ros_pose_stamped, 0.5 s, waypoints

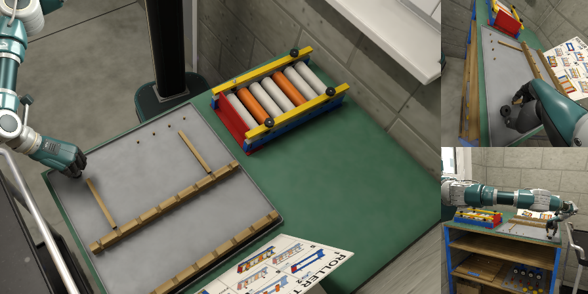R 543 -493 56, 0 1 -100, 47 88 1, 23, tips 15 21 125, 15 73 126, 6 44 74, -10 40 66, -22 39 60. Base. Camera 1144 -377 1013, -45 25 -86, 41 91 5
pose: {position: {x: 0.5426, y: -0.4931, z: 0.0565}, orientation: {x: -0.244, y: -0.970, z: -0.005, w: 0.002}}
gripper: {position: 0.0227}
thumb: {thumb_x: 0.0147, thumb_y: 0.0206, thumb_z: 0.1249}
index: {index_x: 0.0153, index_y: 0.0731, index_z: 0.1256}
middle: {middle_x: 0.0060, middle_y: 0.0435, middle_z: 0.0743}
ring: {ring_x: -0.0097, ring_y: 0.0405, ring_z: 0.0664}
little: {little_x: -0.0217, little_y: 0.0395, little_z: 0.0595}
base: {forward: 0.0000, left: 0.0000, turn_left: 0.000}

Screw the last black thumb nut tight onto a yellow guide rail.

pose: {position: {x: 0.5439, y: -0.4916, z: 0.0222}, orientation: {x: -0.248, y: -0.969, z: -0.001, w: 0.003}}
gripper: {position: 0.0149}
thumb: {thumb_x: 0.0147, thumb_y: 0.0276, thumb_z: 0.1248}
index: {index_x: 0.0143, index_y: 0.0671, index_z: 0.1256}
middle: {middle_x: 0.0057, middle_y: 0.0435, middle_z: 0.0743}
ring: {ring_x: -0.0098, ring_y: 0.0405, ring_z: 0.0666}
little: {little_x: -0.0216, little_y: 0.0395, little_z: 0.0596}
base: {forward: -0.0001, left: -0.0001, turn_left: 0.000}
